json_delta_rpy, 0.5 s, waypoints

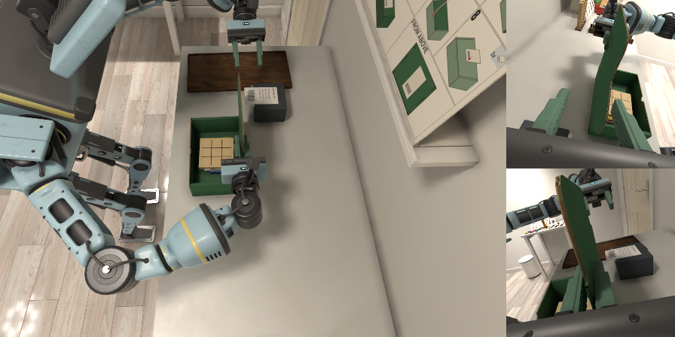R 569 -179 200, -4 100 -8, 100 4 0, 11. L 600 66 244, 5 -90 -43, -100 -5 -1, 56. Base. Camera 554 -651 898, 5 48 -87, 100 -5 3

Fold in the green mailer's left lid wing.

{"right": {"position": {"x": 0.5, "y": 0.5, "z": -4.0}, "rotation": {"roll": 0.1, "pitch": 0.2, "yaw": -0.1}, "grip": 0.00}, "left": {"position": {"x": 8.7, "y": -8.3, "z": -62.8}, "rotation": {"roll": -0.5, "pitch": 0.3, "yaw": 0.0}}}
